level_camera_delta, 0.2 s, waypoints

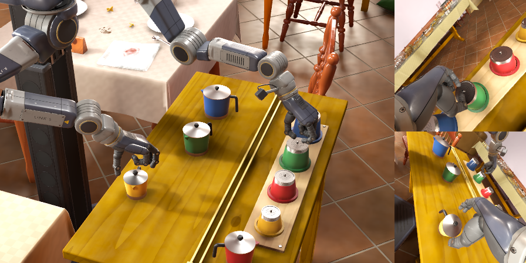R -169 1063 1308, 0 100 0, 91 0 42, 81, tips 15 -1 124, 24 95 125, 6 95 125, -10 40 66, -22 39 60. L 298 1073 1438, 1 100 -4, -79 3 62, 9, tips 17 -29 106, 18 -62 108, 6 -43 74, -10 -40 66, -22 -40 58. Base. Camera 1159, 0 59 81, 100 0 0

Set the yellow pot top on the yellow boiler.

R500500500500500500501t501500500i500501499m500500500r500500499l500500500 L500492500504500502497t500497500i500500500m500500500r500500499l500500500 B500500500
